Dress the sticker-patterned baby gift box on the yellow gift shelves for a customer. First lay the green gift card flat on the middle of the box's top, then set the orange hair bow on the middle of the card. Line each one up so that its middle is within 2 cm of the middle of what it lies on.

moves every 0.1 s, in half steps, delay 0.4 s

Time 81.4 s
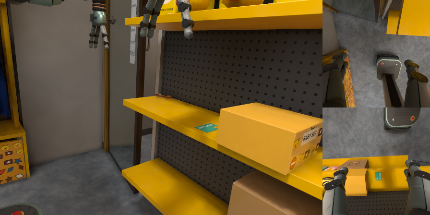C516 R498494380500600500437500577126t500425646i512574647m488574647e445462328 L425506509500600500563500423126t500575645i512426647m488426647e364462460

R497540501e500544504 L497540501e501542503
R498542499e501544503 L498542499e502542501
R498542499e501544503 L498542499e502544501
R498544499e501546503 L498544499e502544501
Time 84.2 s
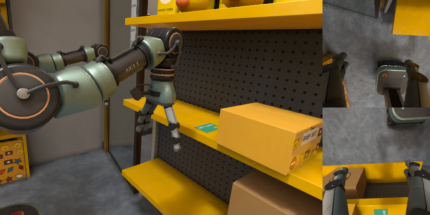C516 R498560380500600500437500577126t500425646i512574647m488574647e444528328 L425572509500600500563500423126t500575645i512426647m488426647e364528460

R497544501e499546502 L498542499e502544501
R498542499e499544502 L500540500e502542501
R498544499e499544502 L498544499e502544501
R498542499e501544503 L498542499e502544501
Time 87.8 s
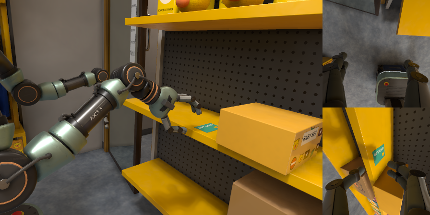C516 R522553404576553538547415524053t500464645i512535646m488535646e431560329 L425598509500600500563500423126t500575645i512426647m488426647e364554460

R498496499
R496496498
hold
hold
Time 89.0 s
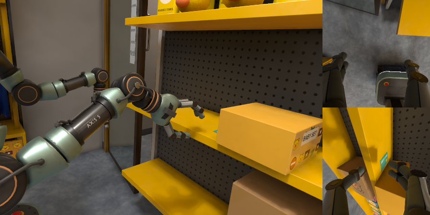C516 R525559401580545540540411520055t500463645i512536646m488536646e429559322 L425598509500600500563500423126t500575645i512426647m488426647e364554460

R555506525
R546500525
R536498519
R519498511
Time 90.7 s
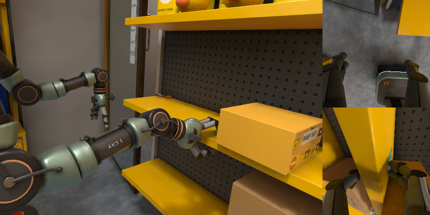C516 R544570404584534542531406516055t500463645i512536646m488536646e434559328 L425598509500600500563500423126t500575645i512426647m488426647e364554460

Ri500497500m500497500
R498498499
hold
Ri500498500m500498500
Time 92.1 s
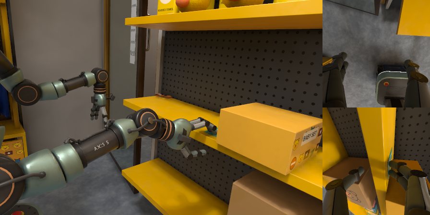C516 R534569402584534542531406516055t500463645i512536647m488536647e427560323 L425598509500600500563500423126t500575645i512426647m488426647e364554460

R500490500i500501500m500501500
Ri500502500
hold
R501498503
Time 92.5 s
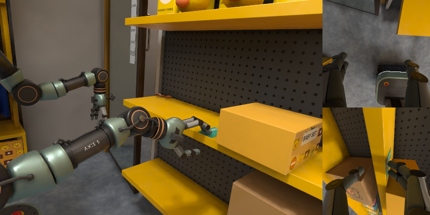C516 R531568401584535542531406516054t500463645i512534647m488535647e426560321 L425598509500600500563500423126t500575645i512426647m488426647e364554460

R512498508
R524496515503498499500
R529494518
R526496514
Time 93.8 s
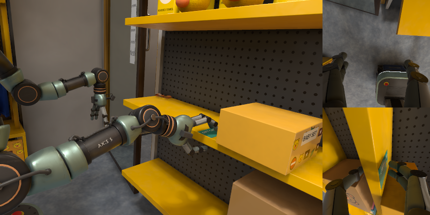C516 R537567405584534543530406515055t500463645i512536647m488536646e430560326 L425598509500600500563500423126t500575645i512426647m488426647e364554460

R500508500
R498508499
R498510499
R500498500
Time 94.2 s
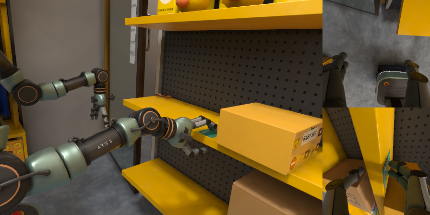C516 R537569405584534543530406515055t500463645i512536647m488536646e430560327 L425598509500600500563500423126t500575645i512426647m488426647e364554460

R500494500i500497500m500497500
Ri500496500m500496500
hold
Rm500497500
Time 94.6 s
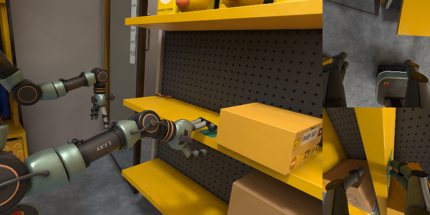C516 R537570405584533543530406515058t500463645i512539647m488539647e429560327 L425598509500600500563500423126t500575645i512426647m488426647e364554460

Rm500497500
R496500498
R486500492i500498500
R472500485
R464498483
R464498483
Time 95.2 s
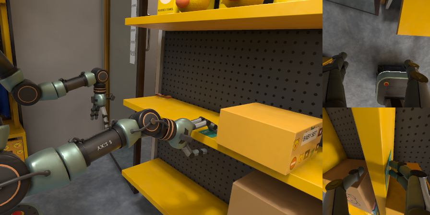C516 R537570405584534543530406515056t500463645i512537647m488536647e430560327 L425598509500600500563500423126t500575645i512426647m488426647e364554460

R476492489i500497499m500497499
R489486495
R496484498
Ri500501500m500501500
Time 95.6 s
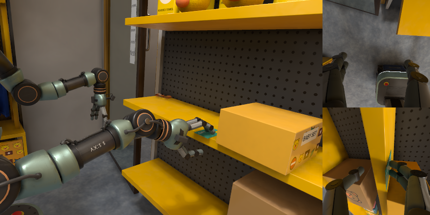C516 R532570402584534543530406515056t500463645i512536647m488536647e425560322 L425598509500600500563500423126t500575645i512426647m488426647e364554460

hold
hold
R495494496503500495500t500505500i500496500m500496500
R491488491505500489500
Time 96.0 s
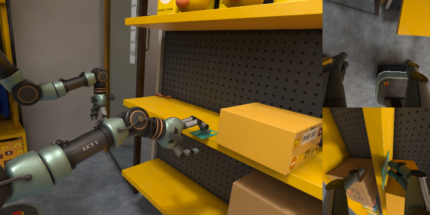C516 R530568401584534543530406515053t500463645i512534646m488534646e425560321 L425598509500600500563500423126t500575645i512426647m488426647e364554460

R488484488508500484500t500505500
R486482487508500482500t500505500i500496500m500496500
R488484488508500484500t500505500i500496500m500496500
R489488491506500487500t500505500i500496500m500496500
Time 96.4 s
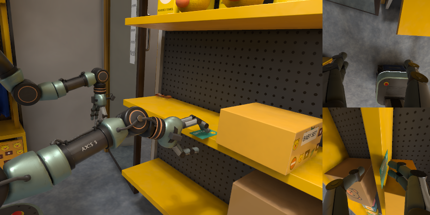C516 R529567401585530544527405514049t500466645i512533646m488533646e424560319 L425598509500600500563500423126t500575645i512426647m488426647e364554460

R494492495t500505500i500496500m500496500
Rt500505500i500496500m500496500
Rt500505500i500496500m500496500
Rt500505500i500496500m500496500
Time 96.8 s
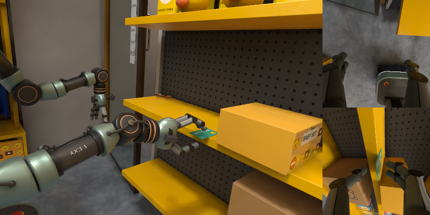C516 R527564399587520545517402509040t500471645i512529646m488529646e421559316 L425598509500600500563500423126t500575645i512426647m488426647e364554460

Rt500505500i500496500m500496500
Rt500505500i500496500m500496500
Rt500505500i500496500m500496500
Rt500505500i500496500m500496500
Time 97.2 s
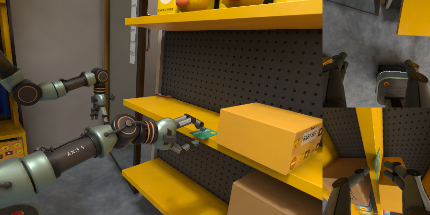C516 R527563398587518545516402508029t500478645i512524646m488524646e420559316 L425598509500600500563500423126t500575645i512426647m488426647e364554460

Rt500505500i500496500m500496500
Rt500505500i500496500m500496500
Rt500505500i500496500m500496500
Rt500505500i500496500m500496500
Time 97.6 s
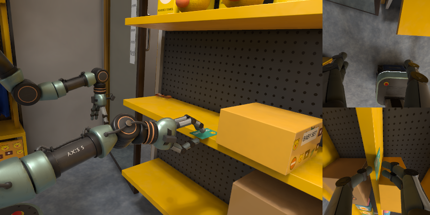C516 R527563398588518545516402508018t500484645i512519646m488519646e420559316 L425598509500600500563500423126t500575645i512426647m488426647e364554460

Rt500505500i500496500m500496500
Rt500505500i500496500m500496500
Ri500496500m500496500
Ri500496500m500496500
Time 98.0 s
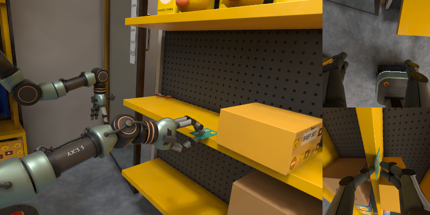C516 R527563398588518545516402508008t500490645i512515646m488515646e420559316 L425598509500600500563500423126t500575645i512426647m488426647e364554460

Ri500496500m500496500
Ri500496500m500496500
Rt500502499i500499500m500499500
Rt500506498i500498499m500498499
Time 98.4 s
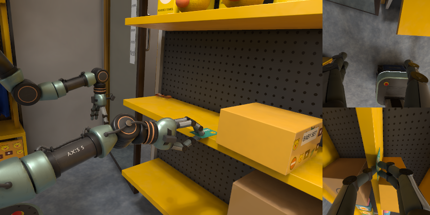C516 R527563398588518545516402508000t500494646i512511646m488511646e420559316 L425598509500600500563500423126t500575645i512426647m488426647e364554460

Rt500509496i500496498m500496498
Rt500509495i500495497m500495497
Rt500509496i500493497m500493497
hold
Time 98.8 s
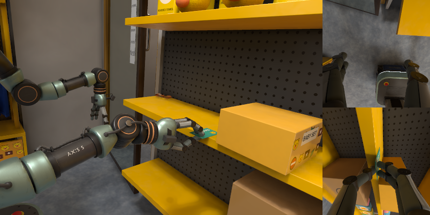C516 R527563398588518545516402508000t500494646i512509647m488509647e420559316 L425598509500600500563500423126t500575645i512426647m488426647e364554460

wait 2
R502472501499502502500
R503444503498506504500
R506416507497508505500
R507406508498508508500
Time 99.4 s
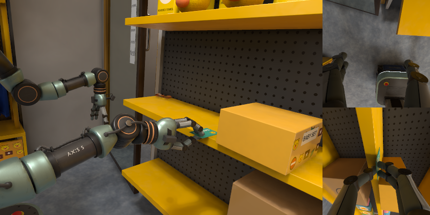C516 R527563398588518545516402508000t500496645i512509646m488510646e420559316 L425598509500600500563500423126t500575645i512426647m488426647e364554460

R509396509498508508500
R511398505498510508500
R514396502498512510500
R521396497497512512500
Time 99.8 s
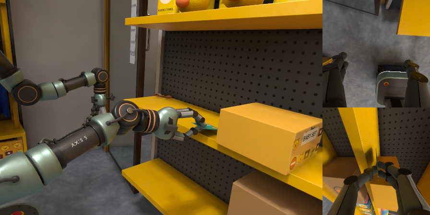C516 R528552399589521541519402509000t500496645i512509646m488510646e426559318 L425598509500600500563500423126t500575645i512426647m488426647e364554460

R531400486496514514500
R543404474496516514500
R558420461494520517500
R569442450493522519500
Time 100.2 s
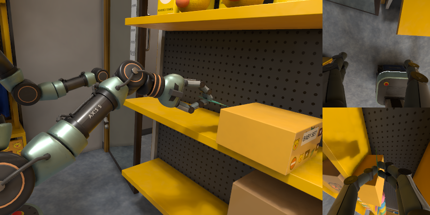C516 R531531400590528535526404508000t500496645i512509646m488510646e440556327 L425598509500600500563500423126t500575645i512426647m488426647e364554460

R577476443494524522500
R578508441494524522500
R574530450495520520500
R571538460495516515500
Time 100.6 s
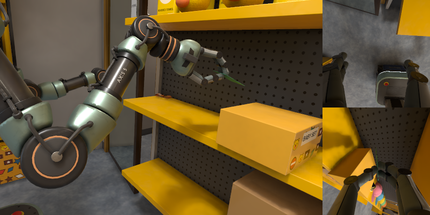C516 R541514394589539523538408508000t500496645i512509646m488510646e460544332 L425598509500600500563500423126t500575645i512426647m488426647e364554460

R558534480498510508500
R543526493
R522512499
hold
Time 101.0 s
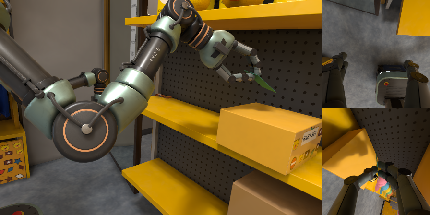C516 R557517382585552508552415504000t500496645i512509646m488510646e468537333 L425598509500600500563500423126t500575645i512426647m488426647e364554460

hold
hold
R500514500
R503530499
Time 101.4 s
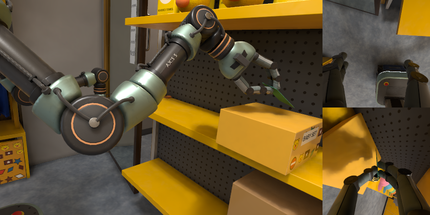C516 R565522381584555505555416503000t500496645i512509646m488510646e469536335 L425598509500600500563500423126t500575645i512426647m488426647e364554460

R496536498
R487530499
R483526499
R485526500
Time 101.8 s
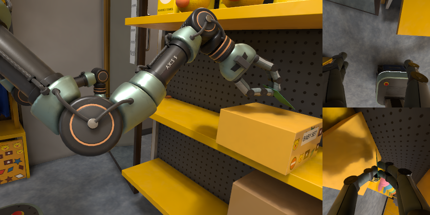C516 R566525381584554505554416503000t500496645i512509646m488510646e468537334 L425598509500600500563500423126t500575645i512426647m488426647e364554460

R489516499
R496504500
hold
hold
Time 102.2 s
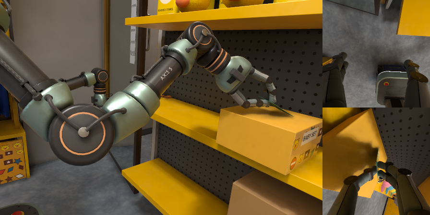C516 R563531380584554505554416503000t500496645i512509646m488510646e464540331 L425598509500600500563500423126t500575645i512426647m488426647e364554460

R498492499t500506497i500495498m500494498
R496488500t500502499i500498499m500498499
R494486499t500499500i500501500m500501500
R492486498t500498500i500502500m500502500
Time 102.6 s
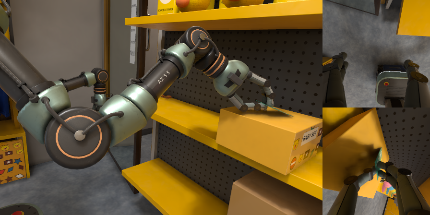C516 R563532380584554505554416503000t500496645i512509646m488510646e464541331 L425598509500600500563500423126t500575645i512426647m488426647e364554460

R489486499t500497500i500504500m500504500
R485486500t500496500i500505500m500505500
R480486500t500490500i500506500m500506500
R475482497i500503500m500503500
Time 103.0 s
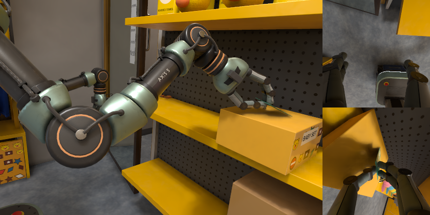C516 R562530380584554505554416503000t500494646i512511646m488511646e464540331 L425598509500600500563500423126t500575645i512426647m488426647e364554460

R472472498m500501500
R470464497
R475462497
R480466500
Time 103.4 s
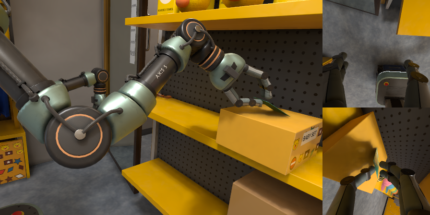C516 R559527380584554505554416503013t500486646i512516646m488516646e464540330 L425598509500600500563500423126t500575645i512426647m488426647e364554460

R487478499
R494492499
hold
hold
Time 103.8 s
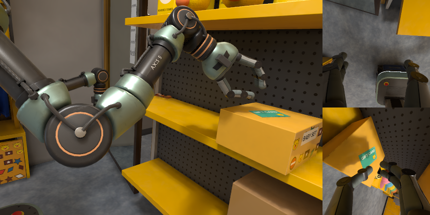C516 R554521380584554505554416503016t500483646i512516646m488516646e466539329 L425598509500600500563500423126t500575645i512426647m488426647e364554460

R481492522505496504500t500496499i500504500m500504500
R461486546510494507500t500496499
R442480568515492511500t500496500
R433480579520490514500
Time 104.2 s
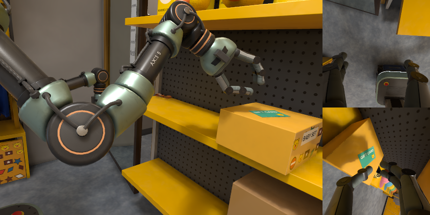C516 R554520380584554505554416503016t500483646i512516646m488516646e466539329 L425598509500600500563500423126t500575645i512426647m488426647e364554460

R429480588522488514500
R431488592524488515500
R441498594524488515500
R449508596524486515500
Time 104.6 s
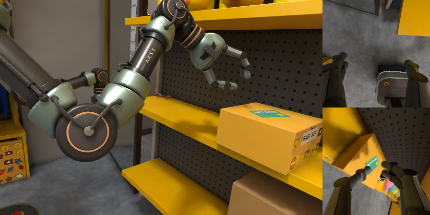C516 R544517392579559515560420498023t500479645i512520646m488520646e465541341 L425598509500600500563500423126t500575645i512426647m488426647e364554460

R457516595521486516500
R464524593521488516500
R471532592522488514500
R474538594524488515500
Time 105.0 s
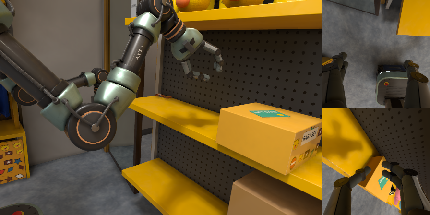C516 R531517412571563532569428491024t500479645i512520646m488520646e459544359 L425598509500600500563500423126t500575645i512426647m488426647e364554460

R474538594524488515500
R474538594524488515500
R475538592522488514500
R476538590522488514500
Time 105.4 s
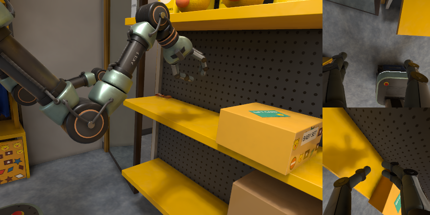C516 R525523432560565547577438487024t500479645i512520646m488520646e451546371 L425598509500600500563500423126t500575645i512426647m488426647e364554460

R477538593522488514500
R477538593523488513500
R476536590523488513500
R474538594524488515500
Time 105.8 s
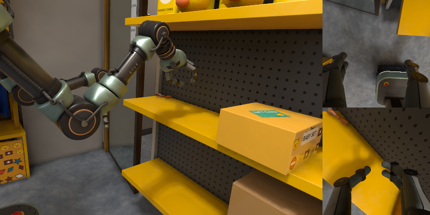C516 R520531449550563560584447485024t500479645i512520646m488520646e445547376 L425598509500600500563500423126t500575645i512426647m488426647e364554460

R475536592524488515500
R476538590522488514500
R476538590522488514500
R480534587521488512500
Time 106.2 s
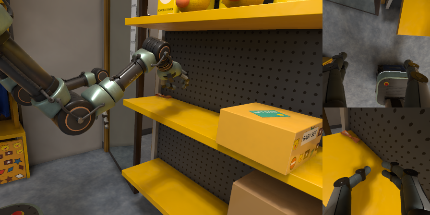C516 R515540472537556574591460485024t500479645i512520646m488520646e440546383 L425598509500600500563500423126t500575645i512426647m488426647e364554460

R482530573519490511500
R487522553514492508500
R493510525
hold
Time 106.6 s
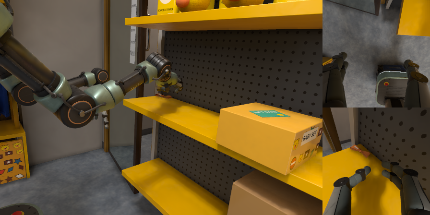C516 R510548491525547585595472488024t500479645i512520646m488520646e440542388 L425598509500600500563500423126t500575645i512426647m488426647e364554460

hold
hold
hold
R499498497502500501500
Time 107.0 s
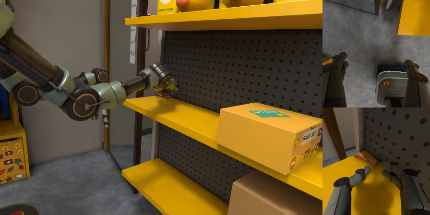C516 R508551498520543588597476489024t500479645i512520646m488520646e441539391 L425598509500600500563500423126t500575645i512426647m488426647e364554460

R496500509
R492502527500502500500
R488504545
R485504552500502500500
R486506555500504500500
R486504555
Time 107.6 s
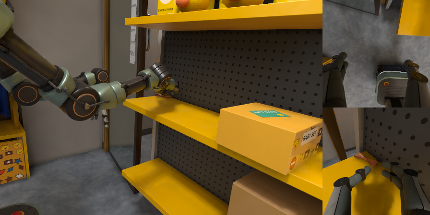C516 R507551501520542588597477489024t500479645i512520646m488520646e441538392 L425598509500600500563500423126t500575645i512426647m488426647e364554460

R486504549
R489504539501502498500
R491502524
R496498509500502500500
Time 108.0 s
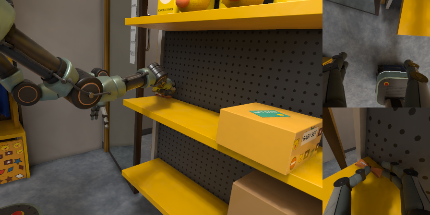C516 R505553512522543588596477487024t500479645i512520646m488520646e442531399 L425598510500600500563500423126t500575645i512426647m488426647e364554460

R497496501
hold
hold
R497500497
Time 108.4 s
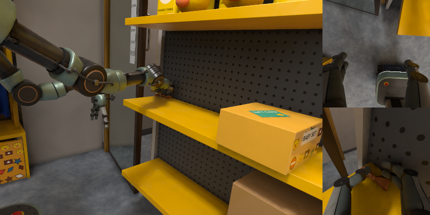C516 R503554518523542588596476486024t500479645i512520646m488520646e443525403 L425598510500600500563500423126t500575645i512426647m488426647e364554460

R496504494
R496506494
R498506495
R499506497
R499508497
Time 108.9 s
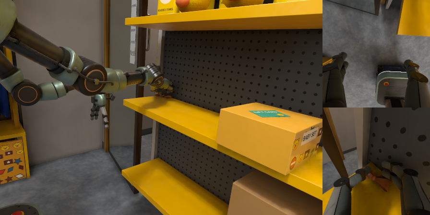C516 R503554518523542588596477486024t500479645i512520646m488520646e443525402 L425598510500600500563500423126t500575645i512426647m488426647e364554460

R499496497
hold
hold
hold
